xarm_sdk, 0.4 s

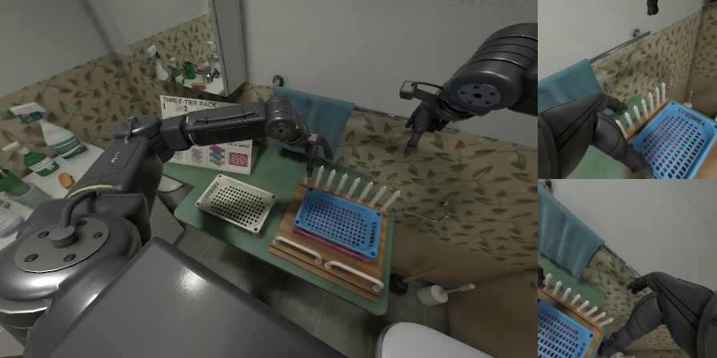R 564 -76 426, 0 0 -100, 100 0 0, 81, tips 13 -11 103, 20 89 104, 5 90 105, -8 33 56, -18 32 50. L 519 89 294, -14 -37 -92, -97 25 5, 81, tips 13 11 103, 20 -89 104, 5 -90 105, -9 -33 56, -18 -33 50. Base. Head 28 52. Camera 121 36 707, 54 29 -79, 48 -88 0
right.set_servo_cartesian([564.2, -75.6, 426.1, -179.9, 0.1, 89.9])
right.set_gripper_position(850)
right.move_thumb(12.7, -10.6, 103.2)
right.move_index(19.9, 88.9, 104.3)
right.move_middle(5.2, 89.6, 105.3)
right.move_ring(-8.5, 33.5, 55.9)
right.move_little(-18.1, 32.3, 50.2)
left.set_servo_cartesian([518.6, 89.5, 294.3, 176.8, -23.3, -102.9])
left.set_gripper_position(850)
left.move_thumb(12.7, 10.6, 103.2)
left.move_index(19.9, -88.9, 104.3)
left.move_middle(5.3, -89.5, 105.2)
left.move_ring(-8.5, -33.5, 55.9)
left.move_little(-17.7, -32.6, 50.1)
base.move(0.0, 0.0, 0.0)
head.move(28.4, 51.7)

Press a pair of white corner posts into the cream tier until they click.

right.set_servo_cartesian([564.1, -75.6, 426.2, -179.8, 0.1, 90.0])
right.move_thumb(12.5, -10.3, 103.3)
right.move_index(20.0, 88.9, 104.3)
right.move_middle(5.3, 89.6, 105.3)
right.move_ring(-8.5, 34.2, 55.5)
right.move_little(-18.2, 32.5, 50.3)
left.set_servo_cartesian([541.6, 98.3, 282.7, 178.4, -10.0, -104.6])
left.move_thumb(12.7, 10.4, 103.3)
left.move_ring(-8.6, -33.6, 55.4)
left.move_little(-18.1, -32.0, 50.7)
base.move(0.0, 0.1, 0.0)
